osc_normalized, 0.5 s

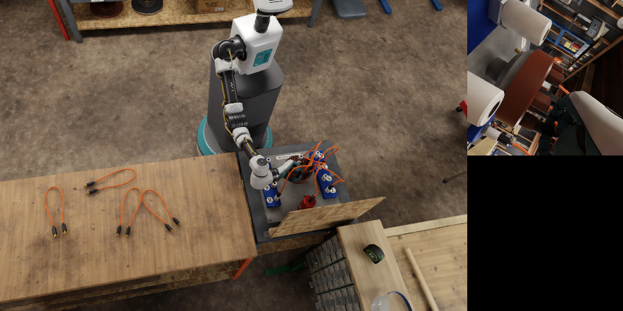R 684 -83 989, 66 73 -17, -74 67 0, 0, tips 18 36 105, 18 60 107, 6 43 65, -10 41 57, -22 41 52. Base. Camera 1045 -763 2387, -37 28 -89, 43 90 10

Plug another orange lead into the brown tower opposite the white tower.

[-0.006, -0.003, -0.029, 0.000, 0.000, 0.000, 0.96, -0.024, -0.179, 0.119, -0.044, 0.189, 0.143, 0.000, 0.000, 0.007, 0.001, -0.001, 0.007, -0.002, 0.000, 0.007, 0.000, 0.000, 0.000]
